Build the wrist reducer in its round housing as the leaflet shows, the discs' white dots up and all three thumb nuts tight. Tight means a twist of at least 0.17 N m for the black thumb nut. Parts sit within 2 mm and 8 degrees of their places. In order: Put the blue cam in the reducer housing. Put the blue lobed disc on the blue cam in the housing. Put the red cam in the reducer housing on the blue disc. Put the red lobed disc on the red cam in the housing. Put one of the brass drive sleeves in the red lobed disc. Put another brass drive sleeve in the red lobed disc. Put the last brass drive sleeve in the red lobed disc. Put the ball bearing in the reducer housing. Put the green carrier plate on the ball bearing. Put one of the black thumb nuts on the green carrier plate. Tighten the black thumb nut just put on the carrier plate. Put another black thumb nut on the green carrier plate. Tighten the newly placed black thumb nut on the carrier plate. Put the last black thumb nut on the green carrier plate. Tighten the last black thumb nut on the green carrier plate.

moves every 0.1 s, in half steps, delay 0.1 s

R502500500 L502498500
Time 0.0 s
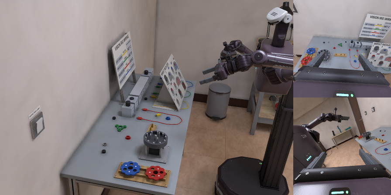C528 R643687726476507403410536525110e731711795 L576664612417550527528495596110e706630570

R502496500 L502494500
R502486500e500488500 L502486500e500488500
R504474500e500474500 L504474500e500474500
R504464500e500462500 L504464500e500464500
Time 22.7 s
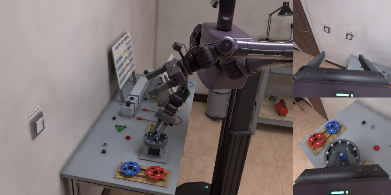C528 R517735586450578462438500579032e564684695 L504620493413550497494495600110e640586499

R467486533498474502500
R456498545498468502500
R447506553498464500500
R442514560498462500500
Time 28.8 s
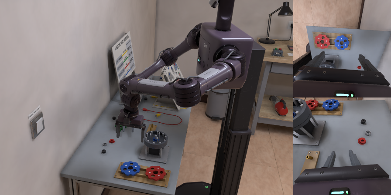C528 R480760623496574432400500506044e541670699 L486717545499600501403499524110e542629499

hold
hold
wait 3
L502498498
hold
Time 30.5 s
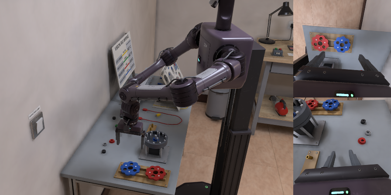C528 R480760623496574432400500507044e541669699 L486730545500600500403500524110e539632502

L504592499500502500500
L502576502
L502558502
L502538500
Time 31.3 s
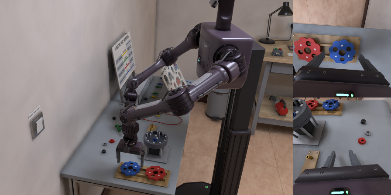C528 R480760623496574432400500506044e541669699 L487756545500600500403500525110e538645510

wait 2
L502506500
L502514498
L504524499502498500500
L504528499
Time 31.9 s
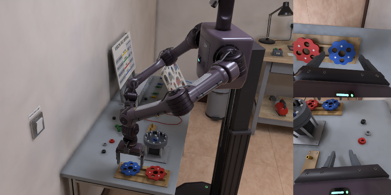C528 R480760623496574432400500506044e541669699 L486758545500600500403500524110e538646511

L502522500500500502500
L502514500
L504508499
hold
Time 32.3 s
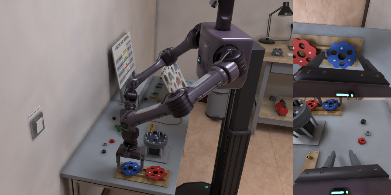C528 R480760623496574432400500506044e541669699 L486763545500600500403500524110e538649513

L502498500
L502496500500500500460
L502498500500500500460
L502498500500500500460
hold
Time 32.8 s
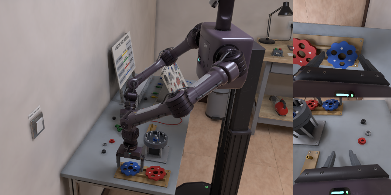C528 R480760623496574432400500506044e541669699 L486763545500600501403500524104e538649513

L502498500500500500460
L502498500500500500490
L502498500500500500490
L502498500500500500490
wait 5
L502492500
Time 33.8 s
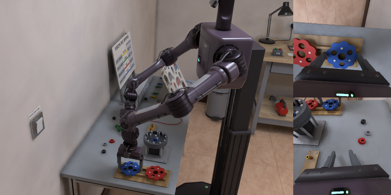C528 R480760623496574432400500506044e541669699 L486763545500600500403500524100e538649513

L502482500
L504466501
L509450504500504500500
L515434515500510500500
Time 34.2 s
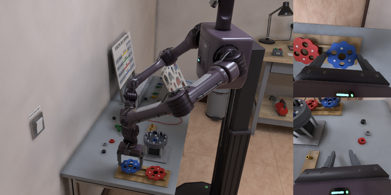C528 R480760623496574432400500506044e541669699 L487758546500600501403500525100e538647511

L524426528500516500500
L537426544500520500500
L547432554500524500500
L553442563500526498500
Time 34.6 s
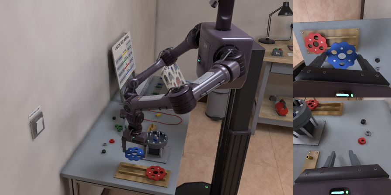C528 R480760623496574432400500506044e541669699 L494741555499600501408499539100e539639505

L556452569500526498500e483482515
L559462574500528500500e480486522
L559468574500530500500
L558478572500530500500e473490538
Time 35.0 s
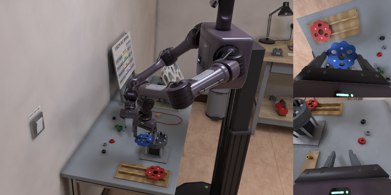C528 R480760623496574432400500506044e541669699 L505733569500600500417500556100e537636507

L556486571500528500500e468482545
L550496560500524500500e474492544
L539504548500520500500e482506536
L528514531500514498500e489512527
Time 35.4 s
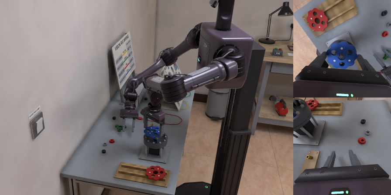C528 R480760623496574432400500506044e540669699 L516731583500600500430500571100e531634516

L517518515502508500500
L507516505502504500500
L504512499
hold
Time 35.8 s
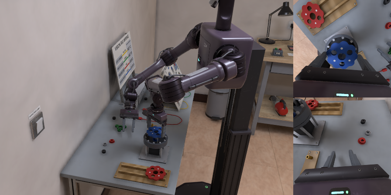C528 R480760623496574432400500506044e540669699 L519735587500600500434500575100e530637520

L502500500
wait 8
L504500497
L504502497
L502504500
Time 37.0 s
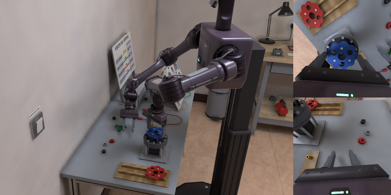C528 R480760623496574432400500506044e540669699 L519736587500600500434500575100e530637520

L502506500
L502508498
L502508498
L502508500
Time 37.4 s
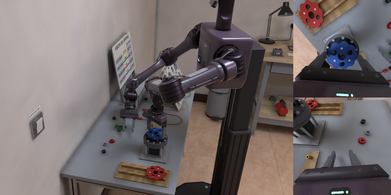C528 R480760623496574432400500506044e540669699 L519737587500600500434500575100e530638520

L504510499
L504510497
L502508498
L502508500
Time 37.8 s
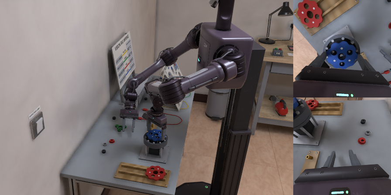C528 R480760623496574432400500506044e540669699 L519740587500600500434500575100e530639520

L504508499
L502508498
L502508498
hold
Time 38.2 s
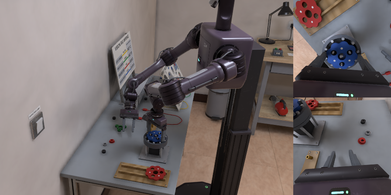C528 R480760623496574432400500506044e540669699 L519742587500600500434500575100e530640521

hold
hold
L502500500500500502510
L502500500500500502509
hold
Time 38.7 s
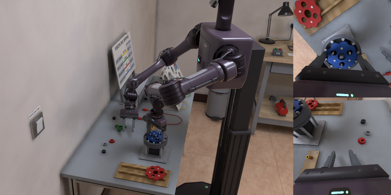C528 R480760623496574432400500506044e540669699 L519743587500600500434500575100e530641521

hold
hold
hold
hold
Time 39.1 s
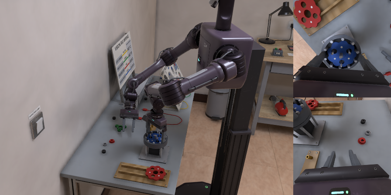C528 R480760623496574432400500506044e540669699 L519743587500600500434500575109e530641521

hold
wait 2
R497496496500502500500 L504492497
R489496494e486494490 L504482497
R475492486498504500500e474490482 L500468498
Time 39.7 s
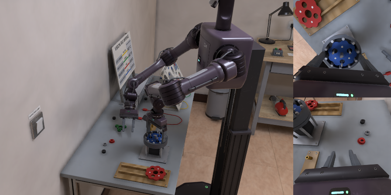C528 R479760622495573432400500507044e539669699 L519741587500600500434500575109e530640520

R462488481498506500500e470492473 L501460494500502500500
R448486473498508500500e462490460 L502458479
R437486469496508501500e456488449 L502462459500504500500
R437488469496508503500e457488443 L502478435500508500500
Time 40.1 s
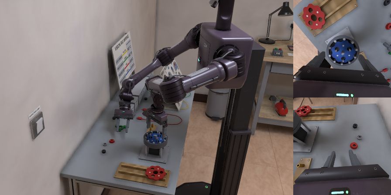C528 R469758618492572431401501512044e534668694 L519733584500600500435500576109e530636518

R446494474498508500500e461488442 L504498414500508500500
R462502481498506500500e468490449 L506516403500508500500
R477510488500504502500e480496457 L505528399500508500500
R491512496e488498468 L503536400500510500500
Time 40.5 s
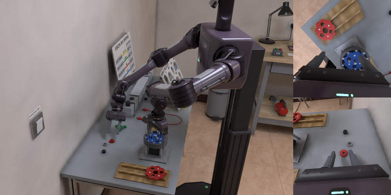C528 R458758613489571430401500517044e526665683 L519734565500600500440500580109e538632503

R500510500500502500500e492498479 L502546404500508500500
Re495500487 L502554414500508500500
L503560428500506500500
L503558451500504500500
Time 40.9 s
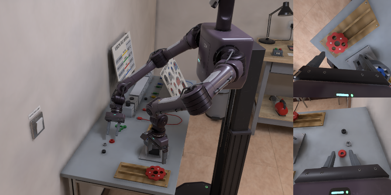C528 R457760613488571430402500518044e525665680 L519747543500600501446499584109e551634491

L503552473498504500500
L500534490
L502520498
L502508502
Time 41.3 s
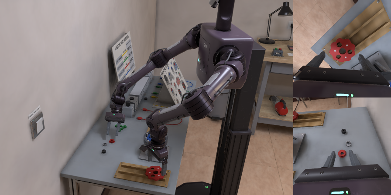C528 R457760613488571430402500518044e525665680 L519756539500600500447500585109e552637492

hold
hold
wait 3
R504496499
hold
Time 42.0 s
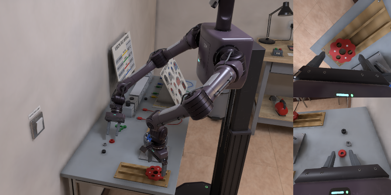C528 R457760612488571430402500518044e525665680 L519756539500600500447500585109e552638492

R504498501
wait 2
R503502493
R503508485
R503520481
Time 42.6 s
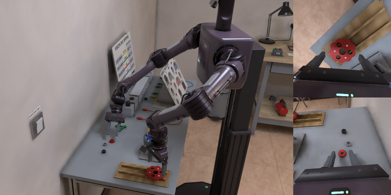C528 R457761611488571430402500518044e525666678 L519756539500600500447500585109e552638492

R503530483
R502526489e494502446
R502516498500500502500
hold
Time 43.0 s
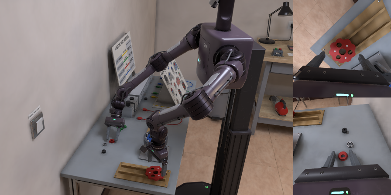C528 R457766608488571430402501518044e524667670 L519756539500600500447500585109e552638492

R507500503
hold
R504498501500500500460
R504498501500500500460
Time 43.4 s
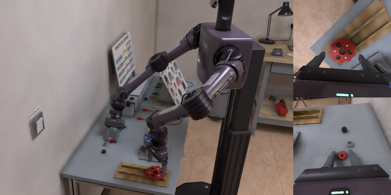C528 R457767609487571430402500518044e524667669 L519756539500600500447500585109e552637492

R504496499500500500460
hold
R506496501500500500462
hold
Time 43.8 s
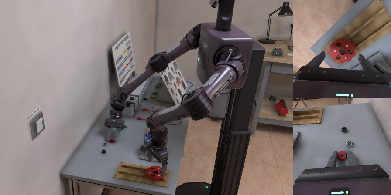C528 R456767608487571430402500518025e524667668 L519756539500600500447500585109e552637492

hold
hold
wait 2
R504492501
R504482501
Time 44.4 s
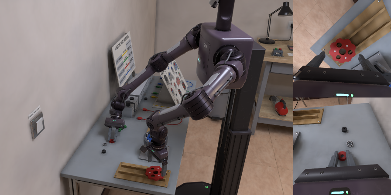C528 R457767608488571430402500518024e524667669 L519756539500600500447500585109e552638492

R508464500
R514448497498502500500
R529438492498504500500
R544430486500504500500
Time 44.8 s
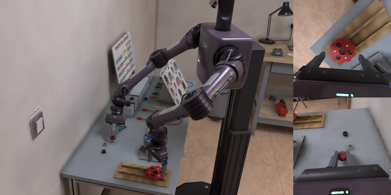C528 R458759608486571430402500519024e525665679 L519756539500600500447500585109e552637492

R557428479500506500500
R570434471498506500500
R579442467498506500500
R583446466498508500500
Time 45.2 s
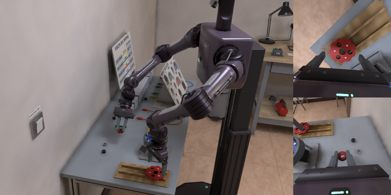C528 R472745603483571431403500524024e532663697 L519756539500600500447500585109e552637492

R585454466500508500500
R587458465500508500500
R589464463498508500500
R589468465498508500500
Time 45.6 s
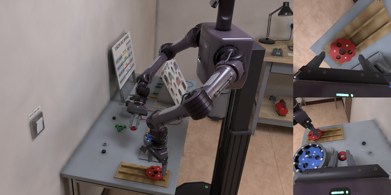C528 R490735595478571433405499530025e539662705 L519756539500600500447500585109e552638492

R591474465500506498500
R589482465500508500500
R580492469500508500500
R568500473500506500500
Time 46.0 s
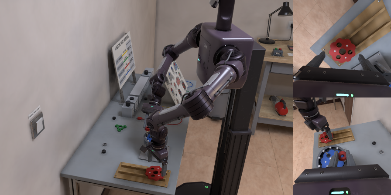C528 R510730587474570434407500536025e544665707 L519756539500600500447500585109e551638492

R547510481500504500500
R529518491
R514520497498502500500
R504514499
